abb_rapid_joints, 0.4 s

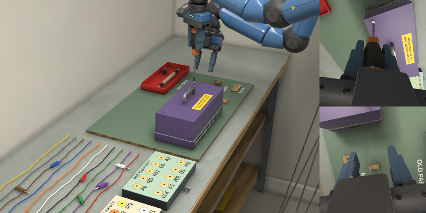R joints 31 5 103 26 -107 -83, 454 -329 146, 21 37 -90, 87 -50 0, 50. L joints -48 53 51 -1 -104 -102, 503 -249 269, 1 1 -100, -51 86 1, 30. Torso joints 819. Base. Camera 788 1435 873, -9 -89 -45, -100 8 2
T_ROB_R: MoveAbsJ [30.9,4.9,103.2,26.4,-107.0,-83.0], vmax, fine, tool0;
T_ROB_R: g_MoveTo 49.9;
T_ROB_L: MoveAbsJ [-48.0,53.0,50.5,-0.8,-103.8,-101.5], vmax, fine, tool0;
T_ROB_L: g_MoveTo 30.0;
Set_torso [819.1];
Set_base [0.0,0.0,0.0];

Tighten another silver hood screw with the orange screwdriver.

T_ROB_R: MoveAbsJ [30.9,4.9,103.2,26.4,-106.9,-83.0], vmax, fine, tool0;
T_ROB_L: MoveAbsJ [-44.9,51.0,56.2,-1.0,-107.5,-69.5], vmax, fine, tool0;
T_ROB_L: g_MoveTo 0.0;
Set_base [0.1,-0.1,0.0];
